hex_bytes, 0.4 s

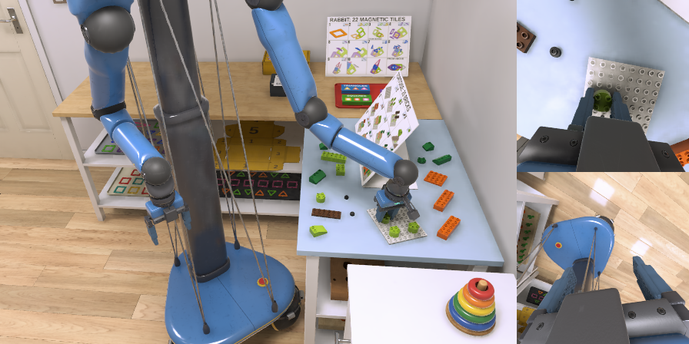R -300 893 907, 0 100 0, -83 0 -55, 94. L 358 969 1022, -6 96 26, 97 0 23, 30. Base. Camera 1756, -3 60 80, 100 5 0

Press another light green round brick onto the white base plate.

80080080080080080000080C8007D67F57F57FE85D8048027FF
